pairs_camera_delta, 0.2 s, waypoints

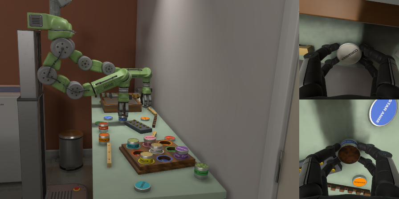R -170 101 1742, -5 98 21, -22 -21 95, 36, tips 18 -26 146, 18 26 147, -18 27 146, -18 -27 146. L -33 44 2183, -4 98 20, -35 -21 91, 42, tips 19 29 146, 18 -29 146, -18 -30 146, -18 31 146. Base. Camera 515, 4 -98 -21

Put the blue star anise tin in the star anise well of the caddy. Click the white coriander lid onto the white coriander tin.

R: position x=+1 y=-24 z=-5 grip=-15 thumb thumb_x=+0 thumb_y=+7 thumb_z=-2 index index_x=+0 index_y=-10 index_z=-3 middle middle_x=+0 middle_y=-10 middle_z=-3 ring ring_x=+0 ring_y=+11 ring_z=-3 | L: position x=+0 y=-6 z=-1 grip=-15 thumb thumb_x=+0 thumb_y=-8 thumb_z=-2 index index_x=+0 index_y=+12 index_z=-2 middle middle_x=+0 middle_y=+13 middle_z=-3 ring ring_x=+0 ring_y=-14 ring_z=-3 | base forward=+0 left=+0 turn_left=+0.0
